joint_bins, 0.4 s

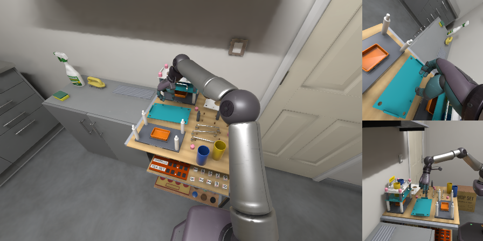R joints -22 53 27 46 -1 61 -62, 595 424 1000, 16 -13 -98, -6 99 -14, 37, tips 15 21 124, 24 73 125, 6 73 125, -10 40 66, -21 39 60. Torso joints 634. Base. Camera 18 178 1517, 64 19 -75, 28 -96 0

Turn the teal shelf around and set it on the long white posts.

114 145 113 124 110 121 132 99 128 128 128 128 128 128 128 128 128 128 128 128 128 128 128 128 128 128 128
